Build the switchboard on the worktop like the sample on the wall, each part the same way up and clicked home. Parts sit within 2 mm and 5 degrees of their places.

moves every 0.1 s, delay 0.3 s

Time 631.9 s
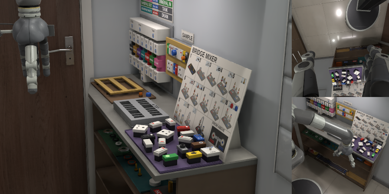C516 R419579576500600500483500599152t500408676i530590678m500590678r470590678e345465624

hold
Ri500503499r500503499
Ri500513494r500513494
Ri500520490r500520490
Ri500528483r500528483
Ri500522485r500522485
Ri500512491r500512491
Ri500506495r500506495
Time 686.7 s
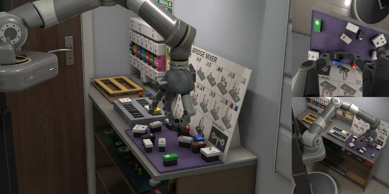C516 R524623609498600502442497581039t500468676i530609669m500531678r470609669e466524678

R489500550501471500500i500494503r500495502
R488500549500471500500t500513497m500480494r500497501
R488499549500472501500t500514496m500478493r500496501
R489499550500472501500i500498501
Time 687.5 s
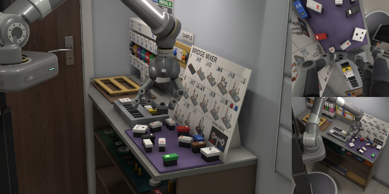C516 R514623653497600500400497505039t500468675i530597676m500531678r470594676e444508699

R495509523500487500500
R498510509501495500500e499506506
R499510501e503507504
R500509500e504505501
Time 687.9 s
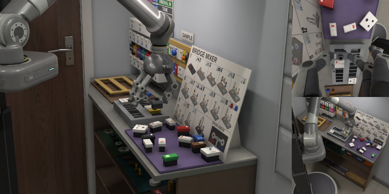C516 R509625671497600499405496468039t500468675i530594677m500531678r470594676e435504705

R500505500500500500500t500513496m500479493e502502500
hold
hold
hold
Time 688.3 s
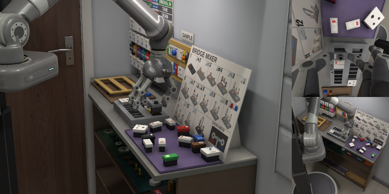C516 R509629672496600499406496466039t500468675i530594677m500531678r470594676e436506707

Rt500514496m500478493
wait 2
R501504500499500500500
R502507500
R501509500
R500509499
R499510499
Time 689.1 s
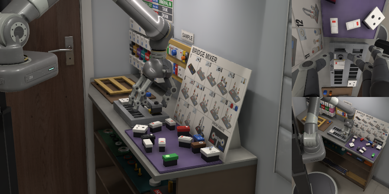C516 R509630672497600498406496466039t500468675i530594676m500530678r470594676e436507707

R500511500
hold
R499506500t500515496m500477493
Rm500476492
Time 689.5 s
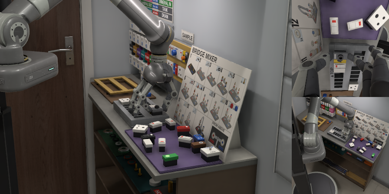C516 R510634672497600498406496466039t500468675i530594676m500530677r470594676e437509707

R499502500
Rt500512497m500482495
R499501500t500504499m500494499
R499500500t500499500m500501500
